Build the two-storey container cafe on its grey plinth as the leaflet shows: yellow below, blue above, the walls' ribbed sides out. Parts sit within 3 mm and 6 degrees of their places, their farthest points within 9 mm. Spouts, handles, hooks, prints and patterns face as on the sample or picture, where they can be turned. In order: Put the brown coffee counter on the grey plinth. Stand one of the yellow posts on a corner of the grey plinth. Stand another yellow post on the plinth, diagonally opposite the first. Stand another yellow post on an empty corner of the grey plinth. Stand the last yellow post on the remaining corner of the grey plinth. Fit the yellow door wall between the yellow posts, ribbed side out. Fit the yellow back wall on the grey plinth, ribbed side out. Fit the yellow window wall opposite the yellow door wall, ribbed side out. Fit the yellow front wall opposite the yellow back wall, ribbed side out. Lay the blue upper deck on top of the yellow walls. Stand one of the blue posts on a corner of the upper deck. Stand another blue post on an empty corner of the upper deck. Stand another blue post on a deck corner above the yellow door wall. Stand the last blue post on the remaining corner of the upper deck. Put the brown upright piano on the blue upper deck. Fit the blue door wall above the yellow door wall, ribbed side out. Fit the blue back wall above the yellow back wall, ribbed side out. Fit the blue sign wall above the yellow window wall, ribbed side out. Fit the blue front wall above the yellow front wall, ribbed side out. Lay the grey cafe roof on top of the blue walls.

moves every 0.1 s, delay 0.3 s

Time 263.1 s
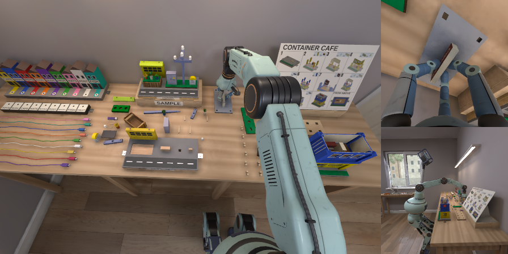C558 R544662403500600503400500506014t500482647i510507647m486509646e548572318

Rt500514493i491490493m507492495
Ri493490494m504492496
hold
Rt500513494i494489494
R500496500
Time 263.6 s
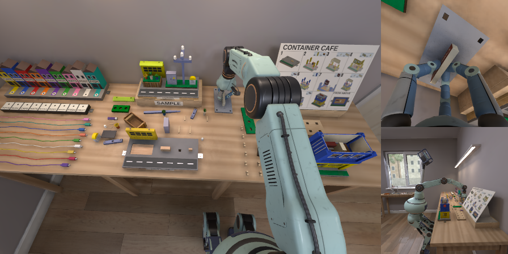C558 R544662403500600503400500506007t500484646i506506644m493507643e548572318

R500489500i494488494m504491496
R500477500
R500465500i495488495m503491497
R501456500500501500500
R502450499
R507449494500504500500
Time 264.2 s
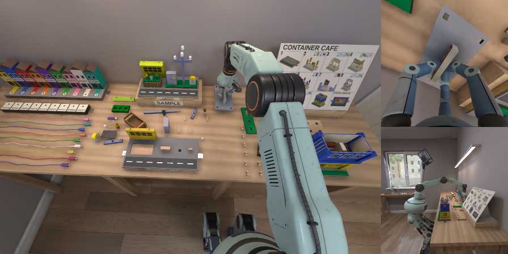C558 R544652403500600503400500506007t500483646i506506644m492506643e549567317

R515453486499508500500t500515493i496488495m502492497
R524464478499512500500
R533475471499517500500
R537484466499520499500t500515492i497487495m501491497
R539489464499521499500
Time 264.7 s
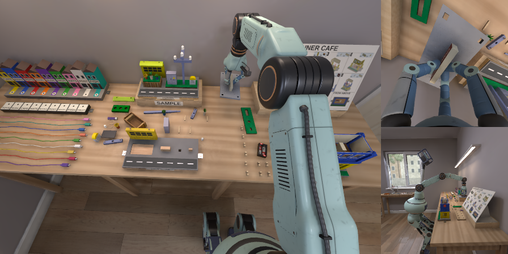C558 R550627397500600503402500518007t500483647i506505644m492506644e552550309

R539492465499520500500
R540492465499520500500t500516492m500491498
R539492466499520499500
R538492465499521499500
R538492465499521499500t500514494i490493493m510494494
